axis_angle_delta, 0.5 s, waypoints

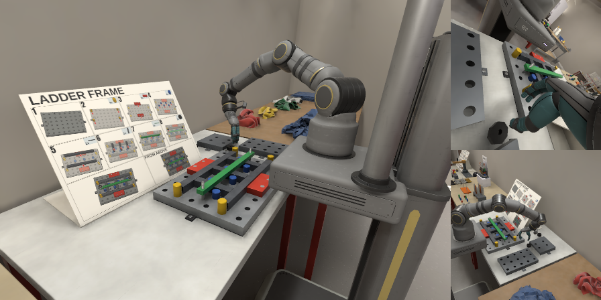R 450 -128 49, 0 0 -100, -63 77 0, 45, tips 13 10 104, 20 68 106, 6 68 106. Base. Camera -10 747 388, 46 -81 -37, -86 -51 3

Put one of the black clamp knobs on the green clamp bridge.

position: 2.7 -2.4 -3.0; rotation: -0.02 -0.02 -1.00 13.8; gripper: 4.5; thumb: 0.0 0.0 0.0; index: 0.0 0.0 0.0; middle: 0.0 0.0 0.0
base: 0.0 0.0 0.0
